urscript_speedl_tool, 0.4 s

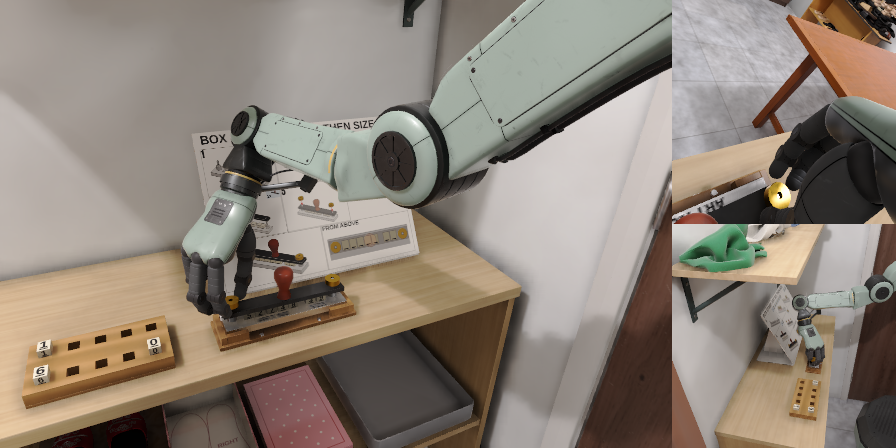R -156 440 609, 0 100 2, -47 2 -88, 28, tips 20 32 148, 31 80 150, 8 80 149, -13 48 80. Camera 508, 1 45 89, 100 -3 0

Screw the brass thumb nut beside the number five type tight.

speedl(in_tool([-0.001, 0.000, -0.001, -0.01, -0.02, -0.27]), a=5)
rq_move(193)
set_thumb([0.000, 0.000, 0.000])
set_index([0.000, 0.000, 0.000])
set_middle([0.000, 0.000, 0.000])
set_ring([0.000, 0.000, 0.000])
